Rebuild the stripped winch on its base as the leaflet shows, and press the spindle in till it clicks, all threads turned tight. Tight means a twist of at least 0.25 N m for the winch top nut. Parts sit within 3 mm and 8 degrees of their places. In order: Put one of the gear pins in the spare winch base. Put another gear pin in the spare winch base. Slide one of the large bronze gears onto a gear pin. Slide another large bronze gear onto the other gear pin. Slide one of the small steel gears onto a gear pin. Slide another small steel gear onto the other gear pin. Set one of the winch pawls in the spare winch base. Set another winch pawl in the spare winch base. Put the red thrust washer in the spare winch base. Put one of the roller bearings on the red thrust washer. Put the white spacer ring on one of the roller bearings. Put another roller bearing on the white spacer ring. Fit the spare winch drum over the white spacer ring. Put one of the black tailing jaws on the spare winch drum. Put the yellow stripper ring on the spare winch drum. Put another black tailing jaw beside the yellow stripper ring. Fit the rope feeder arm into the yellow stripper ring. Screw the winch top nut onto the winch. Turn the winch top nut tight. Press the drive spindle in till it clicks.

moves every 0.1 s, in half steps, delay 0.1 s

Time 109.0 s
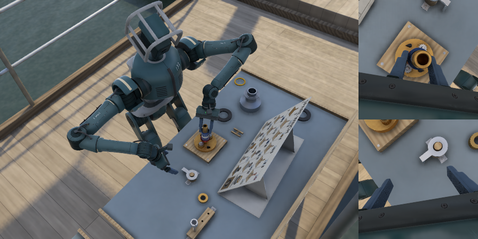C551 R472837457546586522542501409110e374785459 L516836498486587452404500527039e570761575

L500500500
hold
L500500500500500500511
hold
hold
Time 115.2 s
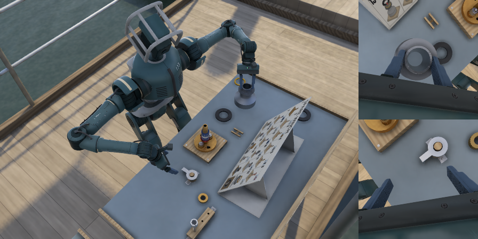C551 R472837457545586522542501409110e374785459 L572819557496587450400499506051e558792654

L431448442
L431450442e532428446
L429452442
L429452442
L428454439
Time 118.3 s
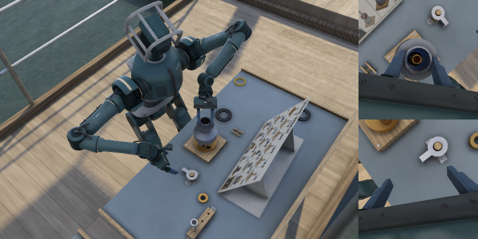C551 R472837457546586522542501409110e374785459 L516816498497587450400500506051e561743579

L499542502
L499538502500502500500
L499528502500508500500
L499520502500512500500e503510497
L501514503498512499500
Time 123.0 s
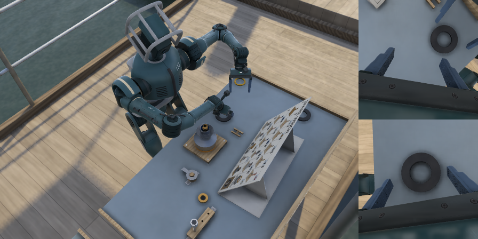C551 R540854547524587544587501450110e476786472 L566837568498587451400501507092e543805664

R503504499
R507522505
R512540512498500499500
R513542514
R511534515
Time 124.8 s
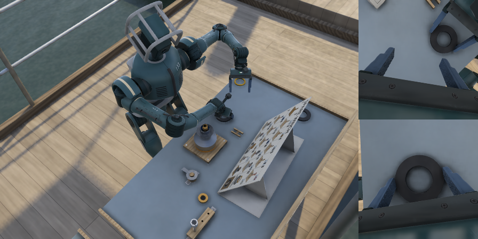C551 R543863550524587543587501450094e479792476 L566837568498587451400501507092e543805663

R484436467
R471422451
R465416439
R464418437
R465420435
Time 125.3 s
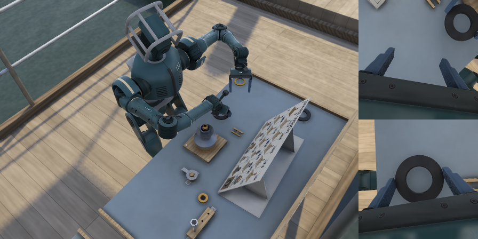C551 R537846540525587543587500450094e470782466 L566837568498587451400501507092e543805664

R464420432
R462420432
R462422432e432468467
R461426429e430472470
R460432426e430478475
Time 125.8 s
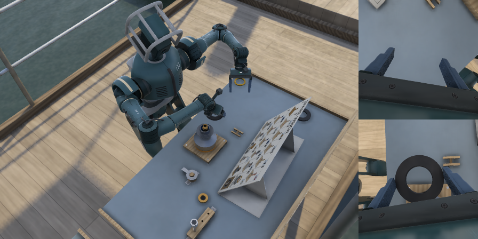C551 R527824522525587543587500450094e452772455 L566837568498587451400501507092e543805664

R459446424
R460464426
R470498444
R480532465
R490550483
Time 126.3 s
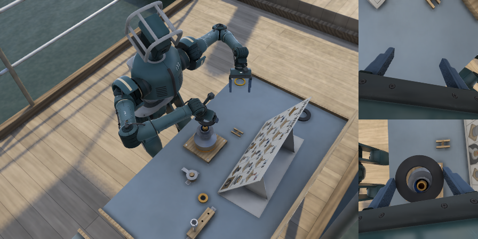C551 R516812503525586544587500450094e434771449 L566837568498587451400501507092e543805664

R497552492
R499534497500502500500
hold
hold
hold
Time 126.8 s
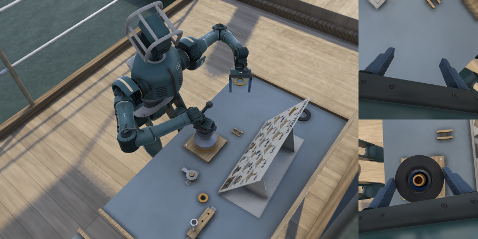C551 R515822501525587544587501450094e432776447 L566837568498587451400501507092e543805663

R498512499
R496524498
R496528498
R500528500
R502528501
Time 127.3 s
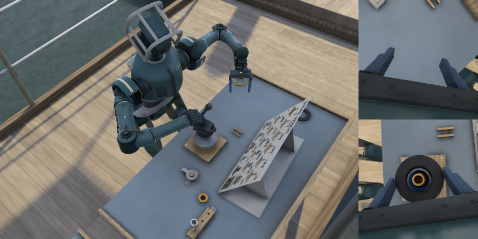C551 R514826500525587544586501450094e432778447 L566837568498587451400501507092e543805663

R501524503
R501512503
hold
R500502500
hold
R500502500500500500511
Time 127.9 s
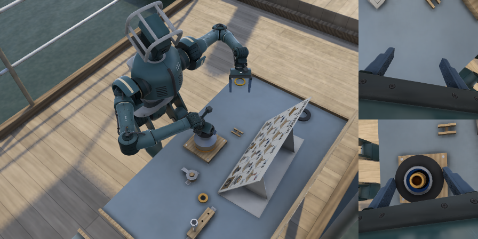C551 R514830501525587544586500450094e432780447 L566837568498587451400501507092e543805664

hold
hold
hold
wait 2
R495482491 L502502516499500502500
R491466481e485480500 L506506533
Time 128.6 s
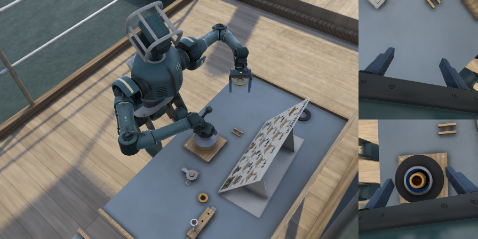C551 R514831501525587544586501450105e432780447 L566837568498587451400501507092e543805664

R487462469501496503500 L507510549499500502500
R484470456501494503465 L508512558
R478480434500490500500 L509516565e438534517
R473488415500486500500 L511518572e435532514
R473496406500486500500 L513520573e437524515
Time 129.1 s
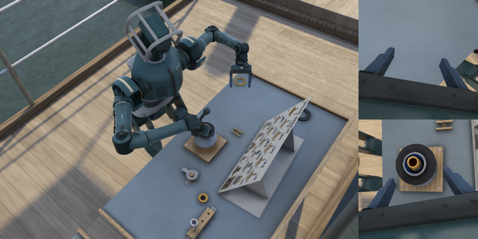C551 R510823490522586545589501454092e426778446 L568840582497587450400500507092e530812668

R474502402500486500500 L513522573e443518511
R472504401500484500500 L510522574500500500500e447516508
R472504403500484500500 L511522572e452512506
R472506403500486500500 L511524572e459508504
R473508404497486501500 L512526568e463502506
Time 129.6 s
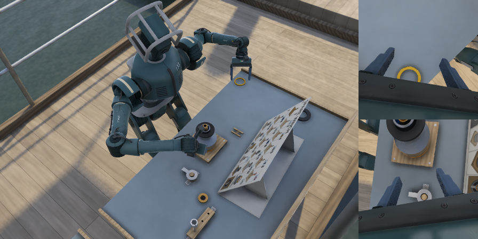C551 R503822463516586549594501467070e420781445 L571846602497587450400500507092e514818671

R475512407497484501500 L511526561e472482510
R475514411500486500500 L508526553500500500500e477474512
R481518433500488500500 L506526537e485474511
R489520459497492501500 L505522524e492474509
R495512481497496501500 L503514512e497482507
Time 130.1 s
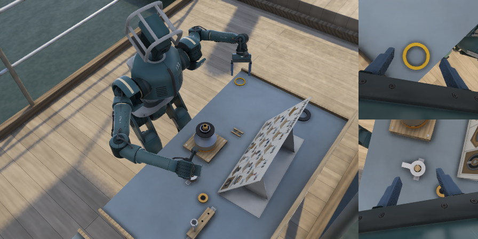C551 R496825440510586551598500480070e423783445 L573853617497586450400500507092e507814673

L500506504e499496502
Le500498500
hold
hold
hold
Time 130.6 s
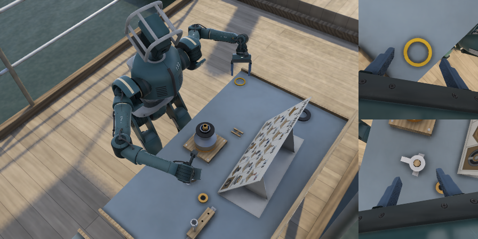C551 R495827437509586550598500481070e425783445 L574855619497587450400500507092e507812674

L498520488e503490503
L499540478e508480506
L497542477e515472506
L498534480e515474506
L498520488e510488502
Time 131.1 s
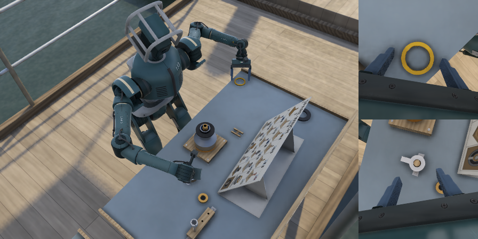C551 R495827437509586550598500481070e424783445 L573862615497587450400500507092e509808675

R500500500 Le502496501
hold
L500500500499498502468
hold
L500500500500500500500
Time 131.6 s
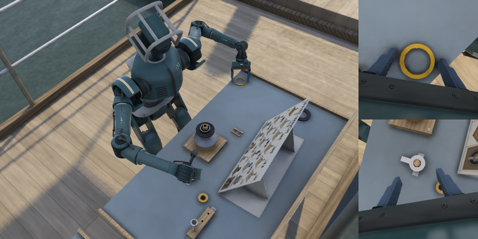C551 R495827437509586550598500481070e424783445 L573864614497586450400499506081e510806676

hold
hold
hold
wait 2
L500486496
L499470487
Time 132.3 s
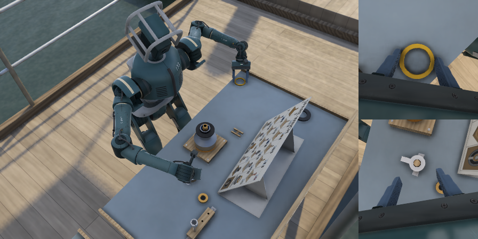C551 R495827437509586550598500481070e424783445 L573864614497587450400500506068e510806676

L496460459
L492458431
L491458414e546494494
L491460405e559496488
L491462403e570492484
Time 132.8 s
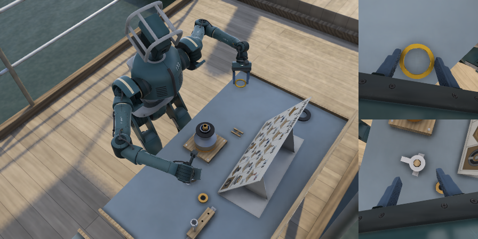C551 R495827437509586550598500481070e424783445 L572853598497587450400500506068e516803675

L489466402e576486480
L489466402e584480471
L488468401e591476460
L485468402e589476455
L482466405
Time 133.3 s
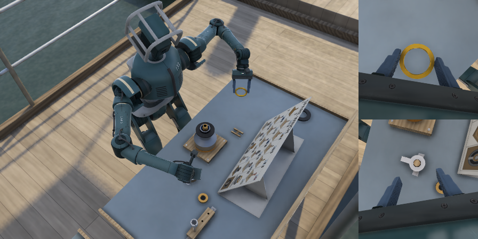C551 R495827437509586550598500481070e424783445 L569844571497587450400500506068e539799668

L475466405
L468466406
L464462411500500500500
L461460418
L453462421
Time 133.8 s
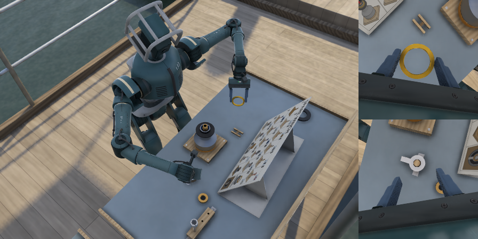C551 R495827437509586550598500481070e424783445 L561833545497587450400500506068e562788649

L443462424
L434460431
L429460437e527446405
L424460444e518440408
L421462447500500500500
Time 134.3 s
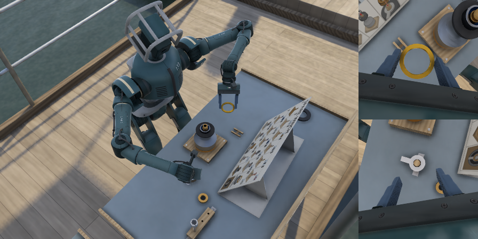C551 R495827437509586550598500481070e424783445 L544823526497587450400500506068e574775624

L419466446
L420472442
L423482435e483452386
L431494427e476460388
L448512428
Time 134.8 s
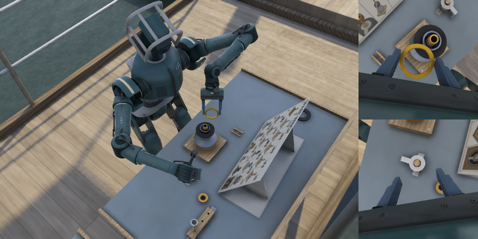C551 R495827437509586550598500481070e424783445 L522815509497587450400501506068e574760595

L467528434
L486534457
L496532483
L502518496
L500506500
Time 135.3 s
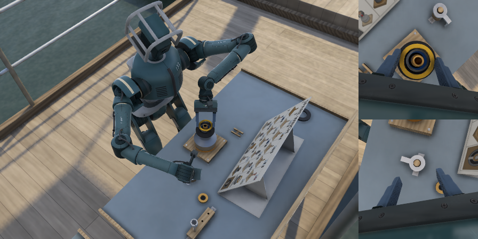C551 R495827437509586550598500481070e424783445 L516822497497587450400500506068e569760576

hold
hold
L498512499
L496522498
L496524498
L500520500
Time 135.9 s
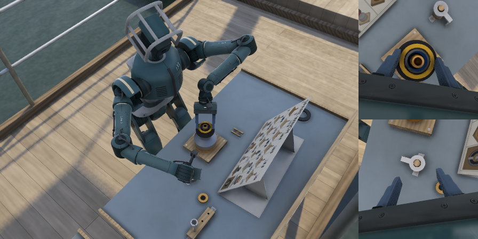C551 R495827437509586550598500481070e424783445 L516825497497587450400500506068e570761575

L502518501
L502516501
L500510500
hold
hold
L500504500502500501511
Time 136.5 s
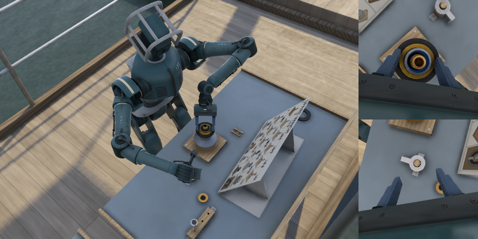C551 R495827437509586550598500481070e424783445 L516829497497586450400500506068e570763573

Le496494498
hold
hold
hold
hold
L502484512
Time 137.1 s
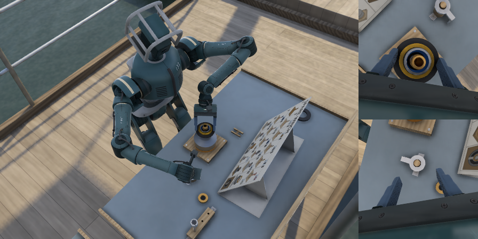C551 R495827437509586550598500481070e424783445 L516829497497587450400500506079e570763573

L503466523
L513458530500496500500
L529464534500494500531
L555478539500492500500
L580492543500488500500e521512589
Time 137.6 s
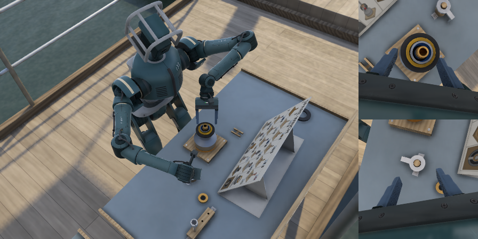C551 R495827437509586550598500481070e424783445 L519821503498587450400500504080e571760582

L592502544500488500500e517522594
L596510541500488500500e513532592
L596516539500488500500e508538588
L595520536500488500500e501534579
L596520534500486500500
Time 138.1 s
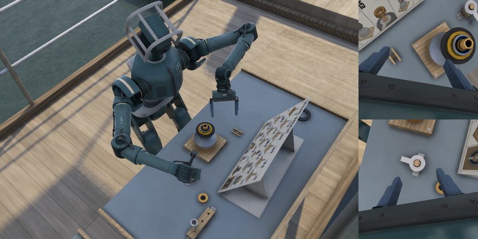C551 R495827437509586550598500481070e424783445 L543822514503586450400500493110e576767607

L599522533501486498500
L596524534501488498500
L594524534500488500500
L597526533500486500500
L598528531500486500500
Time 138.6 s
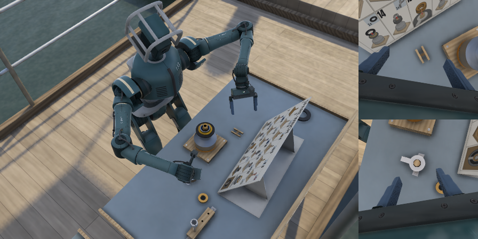C551 R495827437509586550598500481070e424783445 L570829524509587451402500481110e574776625

L598528531501488498500
L597528533501488498500e493508517
L595526532500486500500
L598526531500486500500
L598528531500486500500
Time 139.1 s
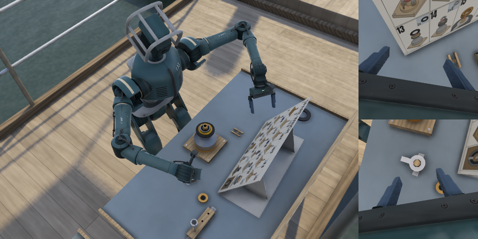C551 R495827437509586550598500481070e424784445 L596836533515587453405500469110e572781631

L598528531501488498500
L598528531499488497500
L597530533501486498500
L597530533501486498500e511502474
L597528528500486500500e511502468
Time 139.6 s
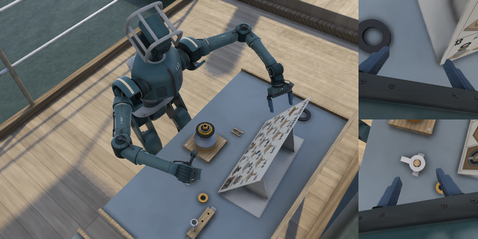C551 R495827437509586550598500481070e424784445 L623845542521587455409500458110e573783629

L597530528500486500500e512508462
L593534527501488498500e516516452
L576530519501490498500
L554524512499492497500
L528514505
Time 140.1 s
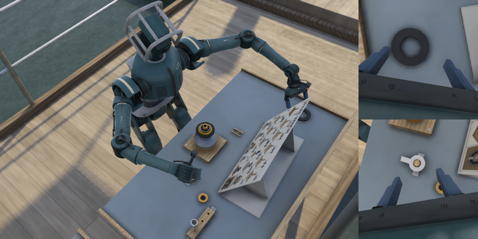C551 R495827437509586550598500481070e424783445 L648853550526587458415500448110e577786618

L508504501500498500500
hold
hold
hold
hold
L507520488
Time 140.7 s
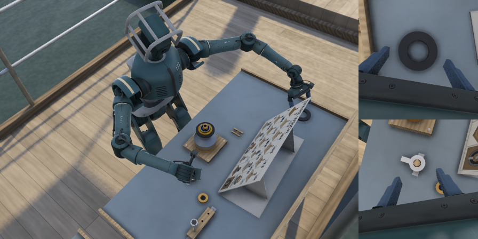C551 R495827437509586550598500481070e424783445 L651855551527587458416501446110e578788615

L514540478
L515544476
L512534481
L507520490
hold
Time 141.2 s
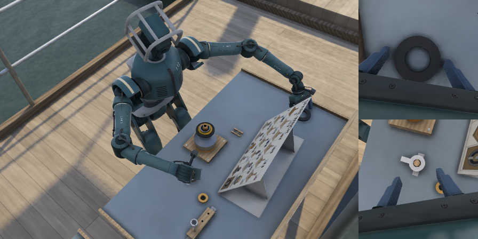C551 R495827437509586550598500481070e424783445 L654863546527587459416500446110e579793606

hold
L497500501501500498476
hold
L500500500500500500500
hold
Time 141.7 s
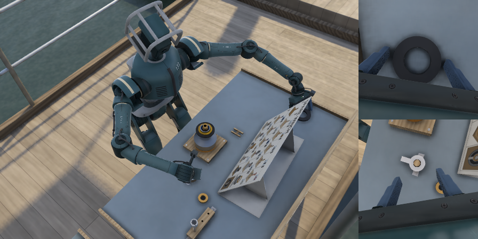C551 R495827437509586550598500481070e424783445 L654864546528587459416501446110e579793606

hold
hold
hold
hold
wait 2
L498492506500500500490
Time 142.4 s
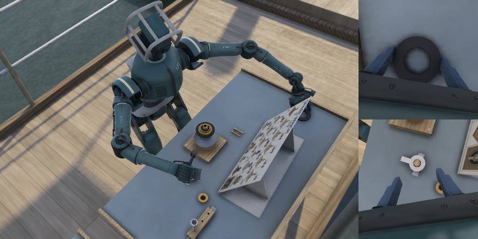C551 R495827437509586550598500481070e424783445 L654864546528587459416501446093e579794606

L490484513
L471480527
L450478535
L428472532
L409466520
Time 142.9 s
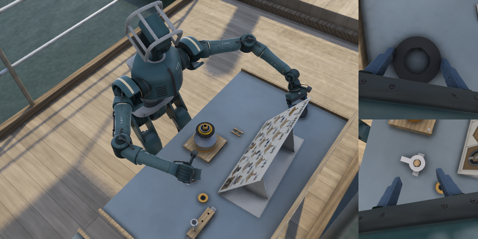C551 R495827437509586550598500481070e424783445 L648860551528587459416501446093e577789617

L399464503499502502500
L398464489
L400462475502502501500
L402458465502504501500
L401458462
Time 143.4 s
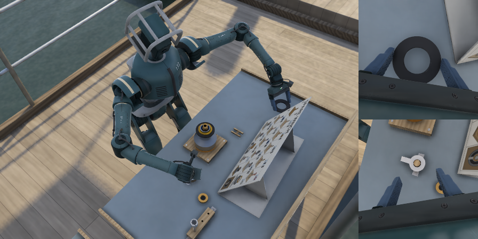C551 R495827437509586550598500481070e424783445 L622850551528587458415501447093e571785636

L403462463e497488503
L404464461e503484493
L406466460
L408468461
L411468460499498502500
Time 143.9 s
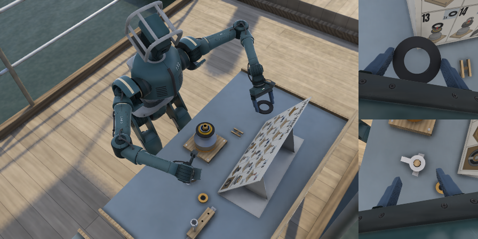C551 R495827437509586550598500481070e424783445 L595840540527587458415501448093e570782636

L410468457
L411466453499498502500e518464442
L412468452
L412468452
L410468451
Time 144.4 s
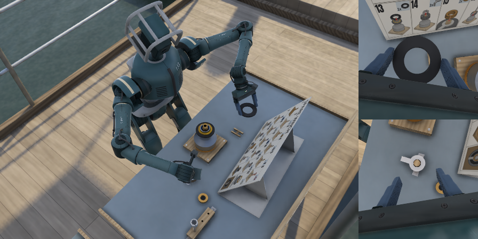C551 R495827437509586550598500481070e424783445 L571830527527587458416500446093e575775622

L410468451e502452408
L410470451500500500500e496450403
L410472451e487454399
L410474451e478458397
L410474451e470460398
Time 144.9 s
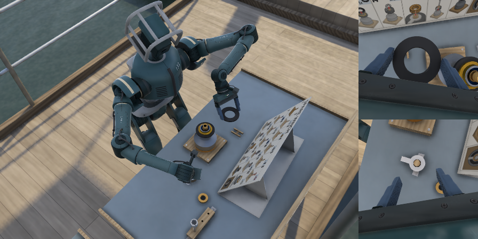C551 R495827437509586550598500481070e424783445 L546822514527587458416500446093e575762596

L409478448e461466397
L411484449e453470402
L421496456
L434510466500500500500
L461526479
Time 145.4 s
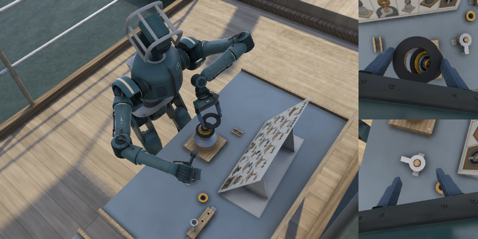C551 R495827437509586550598500481070e424783445 L522817500527587458416500446093e564754569

L486532492
L498522499
hold
hold
hold
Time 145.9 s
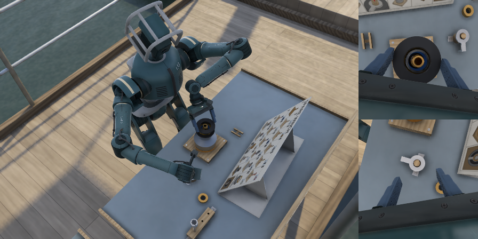C551 R495827437509586550598500481070e424783445 L517822497527587458416500446093e561756562

L500512500
L498522499
L498524499
L500520500
hold
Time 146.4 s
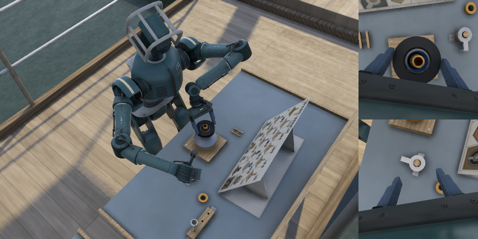C551 R495827437509586550598500481070e424783445 L517827497527587458416500446093e561758560

L499504502
hold
hold
L500504500499500502512
hold
hold
